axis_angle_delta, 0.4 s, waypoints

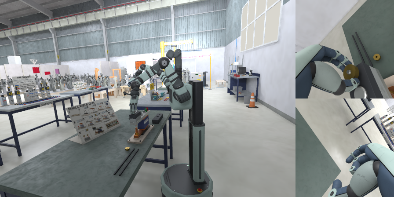R 509 -409 314, 0 0 -100, 98 -20 0, 26, tips 13 13 91, 13 66 91, 5 37 62, -8 34 55. L 464 359 225, 0 1 -100, -10 -99 -1, 23, tips 14 -21 104, 20 -57 105, 5 -55 105, -8 -34 51. Base. Camera 392 1399 518, -3 -98 -19, -100 4 -6

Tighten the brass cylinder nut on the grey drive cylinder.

right position: 0.1 0.1 0.0; rotation: -0.90 0.44 -0.04 0.1; gripper: 2.6; thumb: 0.0 0.0 0.0; index: 0.0 0.0 0.0; middle: 0.0 0.0 0.0; ring: 0.0 0.0 0.0
left position: 0.0 0.0 -0.1; rotation: 0.00 0.00 -1.00 42.6; gripper: 0.7; thumb: -0.1 -1.2 -0.3; index: -0.1 0.7 -0.2; middle: 0.0 0.4 -0.1; ring: 0.0 0.0 -0.3
base: 0.0 0.0 0.0
